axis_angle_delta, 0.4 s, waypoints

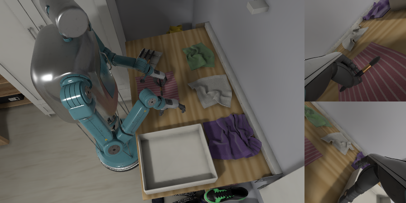R 420 -210 952, 0 0 -100, 100 0 0, 96, tips 15 -12 123, 21 106 124, 4 106 125. L 412 91 814, 0 0 -100, -100 9 0, 10, tips 15 -34 124, 21 -59 125, 4 -60 125. Base. Camera 318 -748 1915, 1 55 -84, 98 -18 -11

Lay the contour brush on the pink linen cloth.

right position: 0.0 0.0 0.0; thumb: 0.0 0.0 0.0; index: 0.0 0.0 0.0; middle: 0.0 0.0 0.0
left position: 0.0 -0.3 -1.2; rotation: -0.18 -0.05 0.98 0.5; gripper: 0.0; thumb: 0.1 -1.0 -0.3; index: 0.0 0.6 -0.2; middle: 0.0 0.3 -0.1
base: 0.0 0.0 0.0
